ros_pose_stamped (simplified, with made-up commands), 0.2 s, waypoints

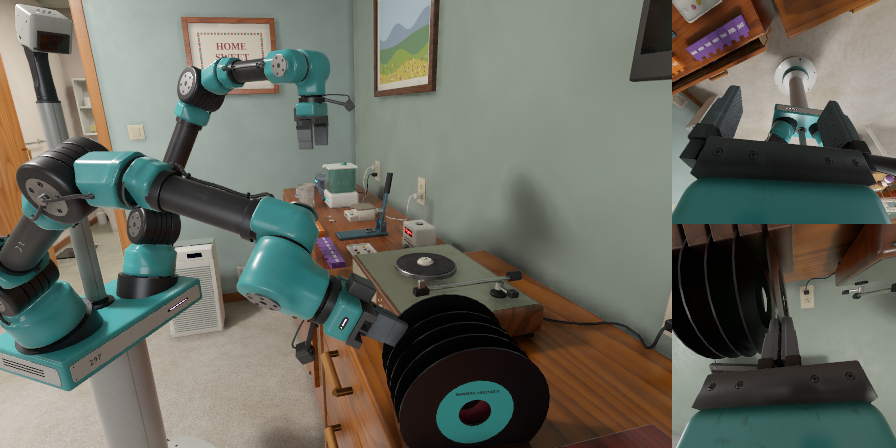R 913 -228 151, 80 33 -49, -41 91 -5, 1. L 590 258 370, 0 0 -100, 0 -100 0, 94. Camera 1009 -700 461, -34 89 -30, 94 34 -3
right_pose: {position: {x: 0.9131, y: -0.2282, z: 0.1511}, orientation: {x: -0.191, y: 0.843, z: 0.084, w: 0.496}}
right_gripper: {position: 0.0013}
left_pose: {position: {x: 0.5898, y: 0.2584, z: 0.3703}, orientation: {x: 1.000, y: 0.000, z: 0.000, w: 0.000}}
left_gripper: {position: 0.0940}

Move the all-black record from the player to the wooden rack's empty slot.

right_pose: {position: {x: 0.9131, y: -0.2283, z: 0.1462}, orientation: {x: -0.191, y: 0.843, z: 0.084, w: 0.496}}
right_gripper: {position: 0.0002}
